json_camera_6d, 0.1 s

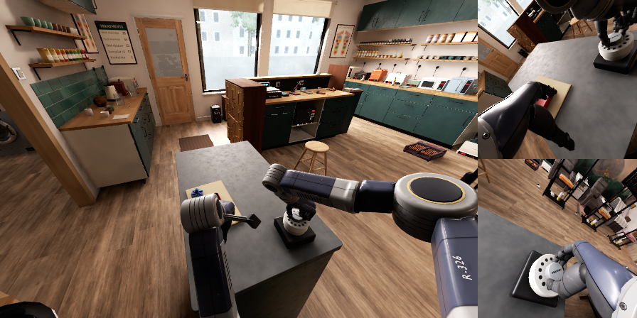R 221 215 633, 0 84 55, 99 -7 11, 32, tips 17 22 124, 24 70 125, 5 69 125, -10 40 59, -21 39 53. L -38 223 537, 0 84 54, -17 53 -83, 96, tips 15 12 123, 21 -106 124, 4 -106 125, -13 -107 122, -28 -104 102. Base. Camera 1489, 0 -84 -54
{"right": {"position": [0.221, 0.215, 0.633], "rotation": [-0.133, -0.541, 0.830, 0.991, -0.073, 0.112], "gripper": 0.032, "thumb": [0.017, 0.022, 0.124], "index": [0.024, 0.070, 0.125], "middle": [0.005, 0.069, 0.125], "ring": [-0.010, 0.040, 0.059], "little": [-0.021, 0.039, 0.053]}, "left": {"position": [-0.038, 0.223, 0.537], "rotation": [0.985, 0.095, -0.147, -0.175, 0.531, -0.829], "gripper": 0.096, "thumb": [0.015, 0.012, 0.123], "index": [0.021, -0.106, 0.124], "middle": [0.004, -0.106, 0.125], "ring": [-0.013, -0.107, 0.122], "little": [-0.028, -0.104, 0.102]}, "base": [0.000, 0.000, 0.000]}

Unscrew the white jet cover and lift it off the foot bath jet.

{"right": {"position": [0.221, 0.217, 0.635], "rotation": [-0.562, -0.445, 0.697, 0.827, -0.301, 0.474], "gripper": 0.017, "thumb": [0.015, 0.054, 0.113], "index": [0.022, 0.052, 0.120], "middle": [0.006, 0.054, 0.119], "ring": [-0.010, 0.041, 0.058], "little": [-0.021, 0.040, 0.052]}, "left": {"position": [-0.038, 0.223, 0.538], "rotation": [0.985, 0.095, -0.147, -0.175, 0.531, -0.829], "gripper": 0.096, "thumb": [0.015, 0.012, 0.123], "index": [0.021, -0.106, 0.124], "middle": [0.004, -0.106, 0.125], "ring": [-0.013, -0.107, 0.122], "little": [-0.028, -0.104, 0.102]}, "base": [0.000, 0.000, 0.000]}
